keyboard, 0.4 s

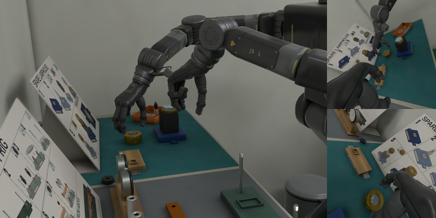R -115 415 1203, 0 100 1, -74 0 -67, 66, tips 14 7 124, 24 87 125, 7 87 125, -10 40 66, -21 39 60. L 55 297 991, 0 100 0, 73 0 -68, 43, tips 15 -17 124, 23 -76 125, 6 -76 125, -10 -40 66, -22 -40 60. Base. Camera 471, -1 29 96, 100 4 0

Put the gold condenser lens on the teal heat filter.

R> f25 w2 x4 thumb 1 4 0 index 0 -2 0 middle -1 -2 0 L> x1
